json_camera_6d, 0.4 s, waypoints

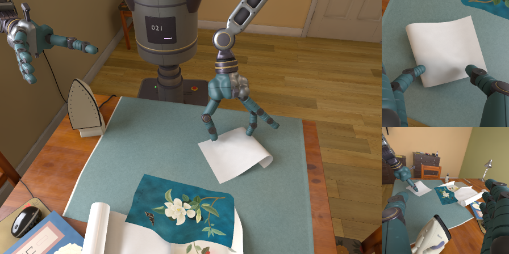R -436 -234 942, 79 49 -37, -59 44 -68, 202, tips 0 -119 232, 37 116 235, 0 116 235, -37 116 235. L 159 19 1091, 12 95 29, -99 14 -6, 111, tips 0 71 232, 37 -162 209, 0 -68 234, -37 -164 207. Camera 859, 0 -69 -73
{"right": {"position": [-0.436, -0.234, 0.942], "rotation": [0.172, -0.752, -0.637, -0.593, 0.437, -0.676], "gripper": 0.202, "thumb": [0.000, -0.119, 0.232], "index": [0.037, 0.116, 0.235], "middle": [0.000, 0.116, 0.235], "ring": [-0.037, 0.116, 0.235]}, "left": {"position": [0.159, 0.019, 1.091], "rotation": [0.094, 0.282, -0.955, -0.989, 0.140, -0.056], "gripper": 0.111, "thumb": [0.000, 0.071, 0.232], "index": [0.037, -0.162, 0.209], "middle": [0.000, -0.068, 0.234], "ring": [-0.037, -0.164, 0.207]}}

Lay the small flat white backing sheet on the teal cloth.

{"right": {"position": [-0.436, -0.235, 0.942], "rotation": [0.173, -0.752, -0.636, -0.593, 0.436, -0.677], "gripper": 0.202, "thumb": [0.000, -0.119, 0.232], "index": [0.037, 0.116, 0.235], "middle": [0.000, 0.116, 0.235], "ring": [-0.037, 0.116, 0.235]}, "left": {"position": [0.154, 0.019, 1.090], "rotation": [0.092, 0.282, -0.955, -0.989, 0.136, -0.055], "gripper": 0.111, "thumb": [0.000, 0.071, 0.232], "index": [0.037, -0.165, 0.207], "middle": [0.000, -0.068, 0.234], "ring": [-0.037, -0.164, 0.207]}}
